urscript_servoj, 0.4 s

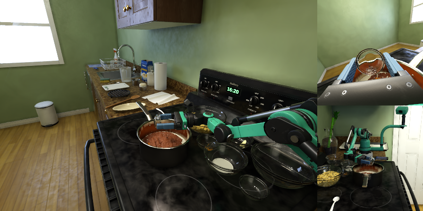R joints 12 70 127 88 77 90, 512 69 139, 42 91 -3, 91 -42 0, 58. Camera 82 297 417, 81 -42 -40, -46 -89 0
servoj([0.2100, 1.2300, 2.2213, 1.5365, 1.3521, 1.5781])
rq_move(61)

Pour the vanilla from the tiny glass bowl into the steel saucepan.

servoj([0.2091, 1.2059, 2.1307, 1.4229, 1.4026, 1.5952])
rq_move(92)
